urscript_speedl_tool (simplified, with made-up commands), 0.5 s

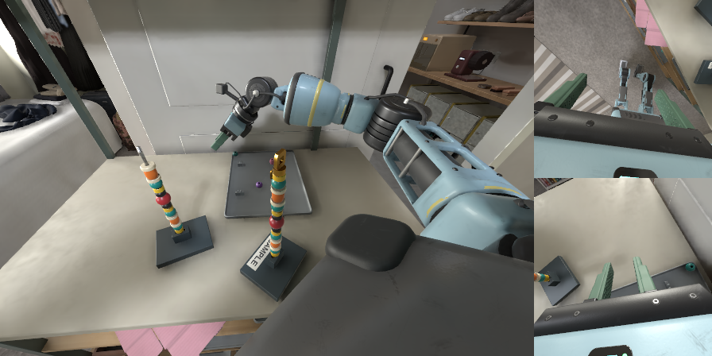R -152 301 525, -68 73 7, 11 0 99, 33. L -267 178 -62, 0 100 0, 73 0 68, 110. Base. Head -43 40. Camera 465, 0 65 76, 100 0 0

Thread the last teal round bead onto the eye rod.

right: speedl(in_tool([-0.064, 0.209, 0.074, -0.38, 0.00, 0.39]), a=5)
right: rq_move(178)
left: speedl(in_tool([0.000, 0.000, 0.000, 0.00, 0.00, 0.00]), a=5)
left: rq_move(0)
set_base([0.000, 0.000, 0.000])
set_head([0.00, 0.00])
